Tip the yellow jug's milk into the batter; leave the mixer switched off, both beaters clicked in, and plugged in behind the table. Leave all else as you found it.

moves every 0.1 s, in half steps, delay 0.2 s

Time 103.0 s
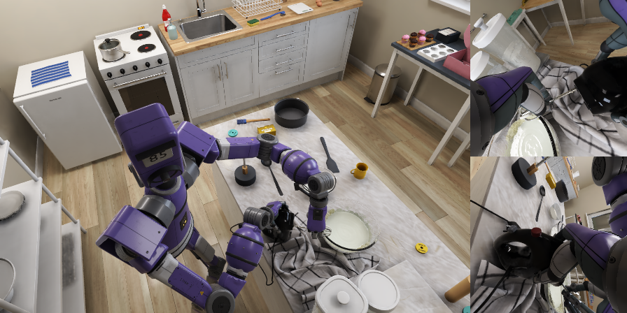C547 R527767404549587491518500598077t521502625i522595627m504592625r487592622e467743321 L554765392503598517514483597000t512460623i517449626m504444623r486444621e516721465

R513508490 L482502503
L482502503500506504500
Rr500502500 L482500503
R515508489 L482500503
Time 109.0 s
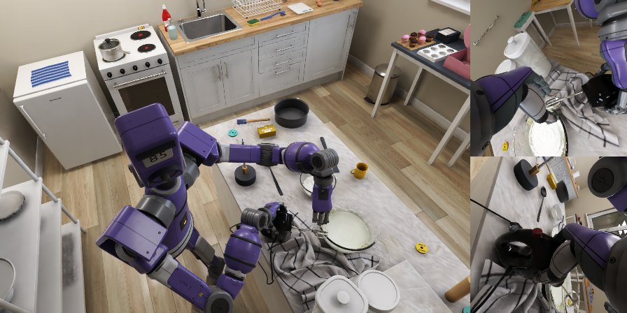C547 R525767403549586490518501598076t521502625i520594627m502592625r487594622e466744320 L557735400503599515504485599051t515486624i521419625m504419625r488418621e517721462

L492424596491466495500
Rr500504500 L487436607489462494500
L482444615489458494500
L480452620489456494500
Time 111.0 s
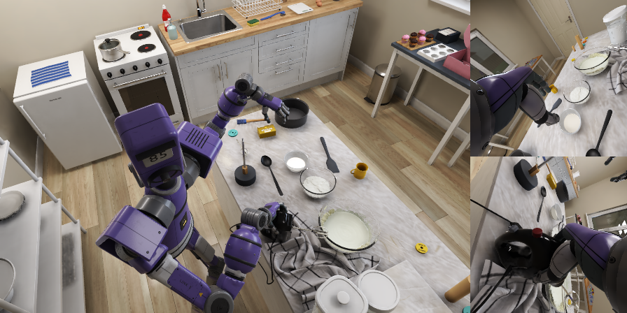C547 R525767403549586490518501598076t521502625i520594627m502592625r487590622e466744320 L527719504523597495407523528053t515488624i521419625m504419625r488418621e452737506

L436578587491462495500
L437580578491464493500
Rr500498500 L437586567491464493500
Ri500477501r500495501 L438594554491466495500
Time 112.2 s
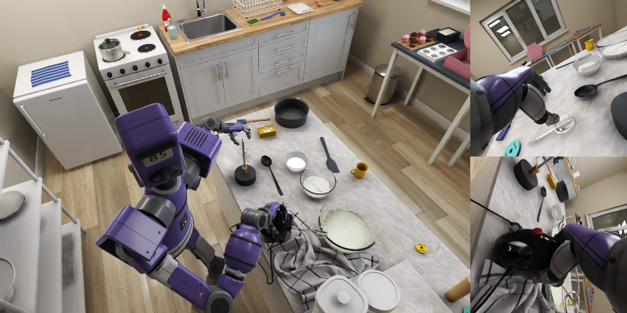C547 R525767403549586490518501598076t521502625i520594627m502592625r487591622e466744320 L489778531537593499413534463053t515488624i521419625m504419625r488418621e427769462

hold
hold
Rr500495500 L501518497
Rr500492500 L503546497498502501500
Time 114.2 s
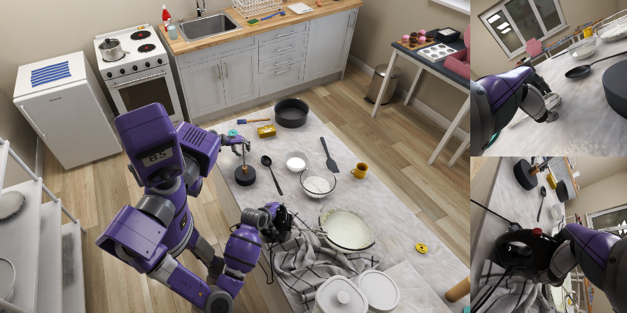C547 R525767403549586490518501598076t521502625i521594627m502592625r488591622e466744320 L491796530537593499413534464039t515481624i521427625m504427625r488426621e429770456

Rr501494500 Lt500496500i500505500m500505500r500505500
Lt500495500i500505500m500506500r500504500
Lt500500499i500505500m500501500r500504500
Rr499504500 Lt500501500i500505500r500504500
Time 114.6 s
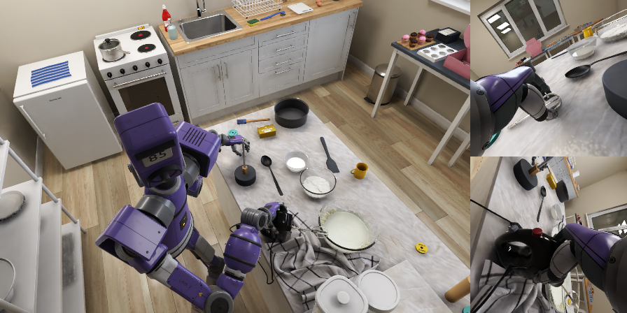C547 R525767403549586490518501598076t521502625i521594627m502592625r488591622e466744320 L491796530537593499413534464029t515477625i521433625m504432626r488432621e429770456

Li500505500r500504500
Li500505500r500504500
Rr501494500 Li500505500r500504500
Li500505500r500504500
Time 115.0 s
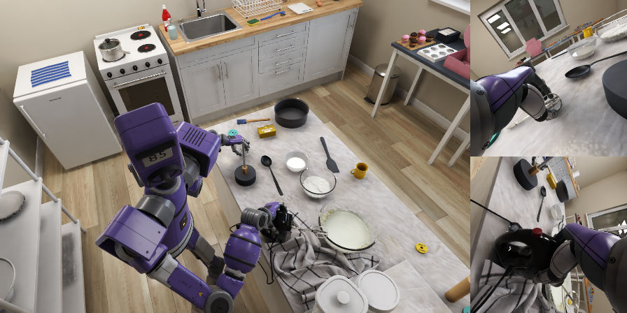C547 R525767403549586490518501598076t521502625i521594627m502592625r487594622e466744320 L491796530537593499413534464027t515478625i521439625m504432626r488437621e429770456

Li500505500r500504500
Rr499504500 Li500505500r500504500
Lt500496499i500501499m500502499
Lt501487498i500505498m500504499
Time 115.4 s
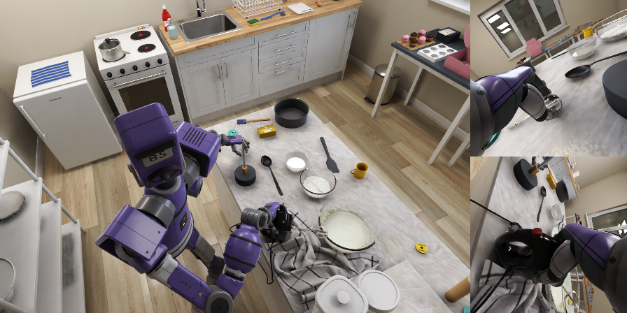C547 R525767403549586490518501598076t521502625i521594627m502592625r487592622e466744320 L491796530537593499413534464025t515479625i521444626m504432626r488442621e429770456

Rr501494500 Lt502479495i500508496m500506498
Lt502477494i499511496m500506498r500503499
Lt501483495i499511496
Rr499504500 Lt501483495i499513495m500503499
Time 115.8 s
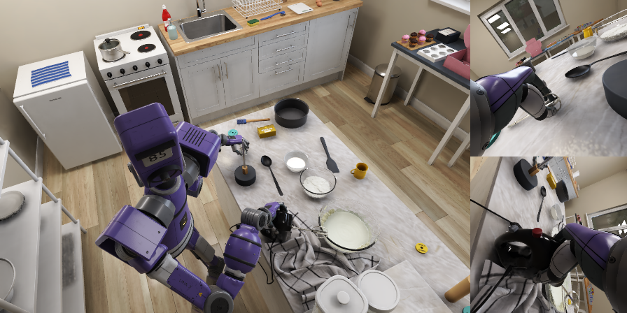C547 R525767403549586490518501598076t521502625i521594627m502592625r487590622e466744320 L491796530537593499413534464013t515470623i521446625m504437624r488442622e429770456

hold
Lr500504498
Ri500477501r501493500
Le508504499
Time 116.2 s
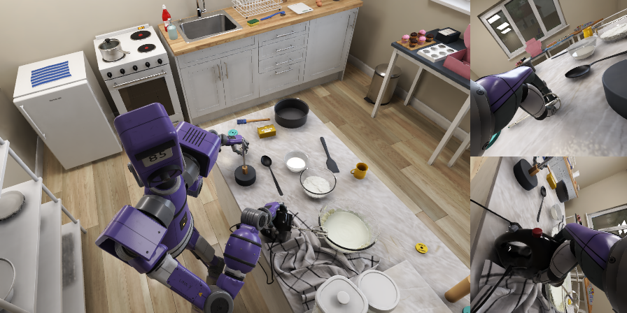C547 R525767403549586490518501598076t521502625i521594627m502592625r486594622e466744320 L491796530536593499413534464012t515470623i522446625m504440623r487442622e429770456

Rr501496500 Le526508496
Rr499504500 Le550512490
Le565510491
Le571508493
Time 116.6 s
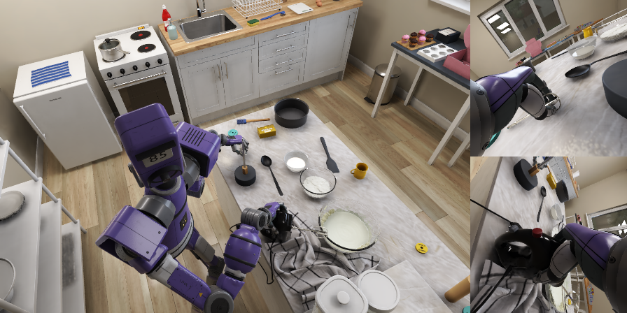C547 R525767403549586490518501598076t521502625i520594627m502592625r487591622e466744320 L491796530537593499413534464012t515470623i522446625m504440623r487442621e435772455

Rr501493500 Le572504497
L500494500e563502500
Rr501496500 L500474500e537498506
Rt505555486r500504500 L501450502e514496514
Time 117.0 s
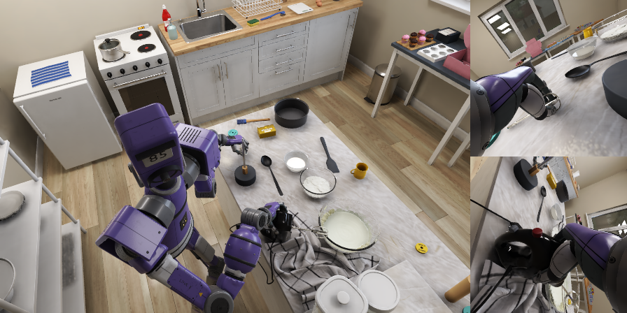C547 R525767403549586490518501598076t521502625i520594627m502592625r487590622e466744320 L491795530537593499413534464012t515470623i522446625m504440623r487442621e449773454

L504428505e507494523
L514418507498500501500e501492534
Rr501493500 L531406511496498502500e504488546
L547402515e519482557
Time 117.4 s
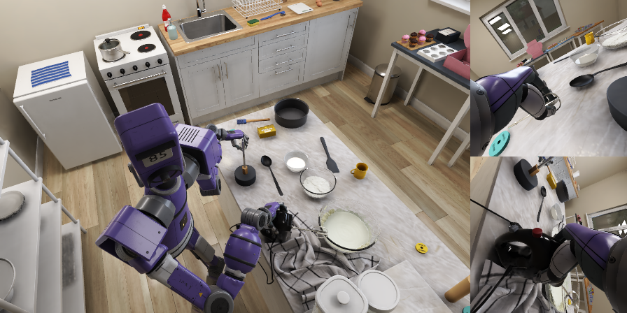C547 R525767403549586490518501598076t521502625i520594627m502592625r487594622e466744320 L492782531536593499413533463012t515470623i522446625m504440623r487442621e451772459

Rr501495500 L556400516498498501500e532476563
Rr499504500 L562402514497498503500e531470565
L568406507497498503500e516468565
L572414497495496504500e520466559
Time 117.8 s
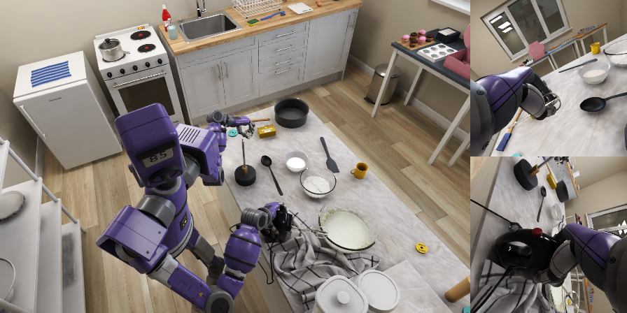C547 R525767403549586490518501598076t521502625i520594627m502592625r487591622e466744320 L503761534535594497413531461012t515470623i522446625m504440623r487442621e456767471

Rr501493500 L578422485494494507500e530464553
L588426477493492509500e526458554
Rr501495500 L591434469491492510500e533456549
Rr499504500 L594436466490492508500
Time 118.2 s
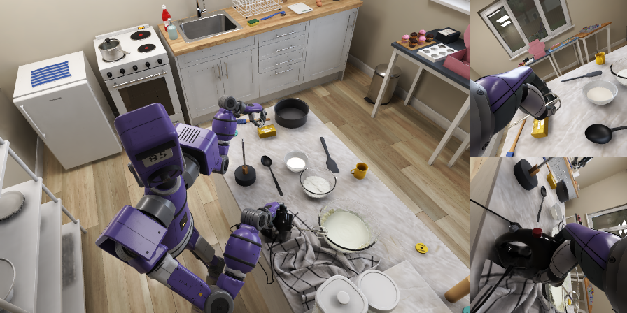C547 R525767403549586490518501598076t522502625i520594627m502592625r487590622e466744320 L520744532529595494413524457012t515470623i522446625m504440623r487442621e461759484

L595440463490492508500
L596438461491492510500t501484495r501505498
Rt504555486r501493500 L591442459493492509500
L589444453491492510500
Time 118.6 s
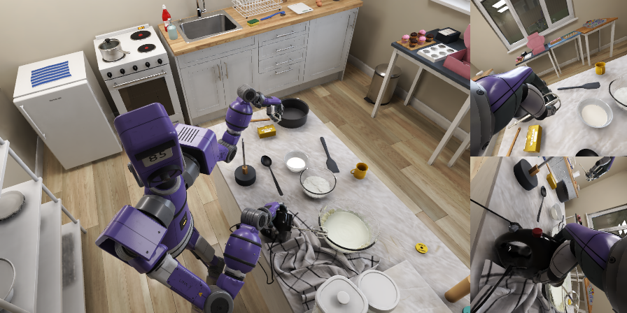C547 R525767403549586490518501598076t522502625i520594627m502592625r486594622e466744320 L540731524522597489414514450012t515470623i522446625m504440623r487442621e473747492

Rr501495500 L589448442487490512500e556424527
Rt505555486r499504500 L585452437486488514500e538408536
L577462430485488517500e533402534
L573466425483486518500
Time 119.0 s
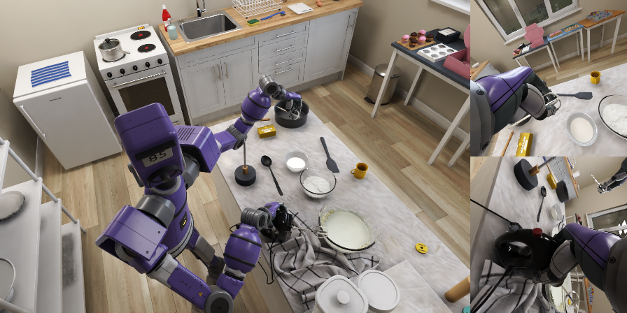C547 R525767403549586490518501598076t521502625i520594627m502592625r487591622e466744320 L558720512513598483418502443011t516470623i522446625m504440623r488443621e484730499

Rt504555486r501493500 L561476432485488515500
L552476442486488512500
L549480439484488513500
Rt505555486r499504500 L551482425483488516500e571462445
